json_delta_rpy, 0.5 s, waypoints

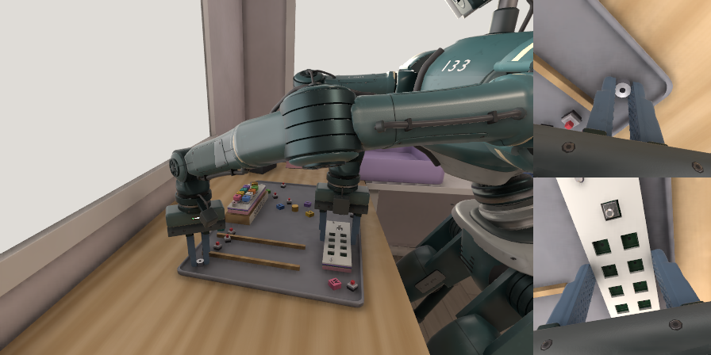R 284 18 36, 0 0 -100, -99 13 0, 57. L 580 113 21, 0 1 -100, 92 40 0, 15. Base. Camera 376 629 390, 11 -94 -33, -99 -12 0

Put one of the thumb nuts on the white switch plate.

{"right": {"position": {"x": 0.8, "y": -0.7, "z": -1.1}, "rotation": {"roll": 1.4, "pitch": -0.4, "yaw": 0.0}, "grip": 0.47}, "left": {"position": {"x": 0.0, "y": 0.1, "z": -0.2}, "rotation": {"roll": -0.1, "pitch": 0.0, "yaw": 0.0}, "grip": 0.08}, "base": {"forward": -0.2, "left": 0.0, "turn_left": 0.0}}
